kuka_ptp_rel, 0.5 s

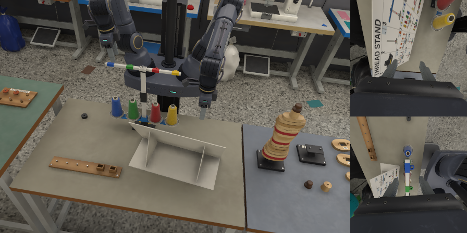R joints 25 -8 35 105 -6 84 -85, 322 -201 434, -1 16 -99, -99 -10 0, 56. L joints -17 24 -15 91 -16 67 -80, 477 223 318, 0 0 -100, -100 0 0, 60. Torso joints 570. Base. Camera 1329 175 1099, -71 -6 -70, -14 99 6

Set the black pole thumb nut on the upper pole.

R: PTP_REL {A1 5.41, A2 -1.01, A3 -13.80, A4 -3.74, A5 -6.44, A6 0.63, A7 -23.88}
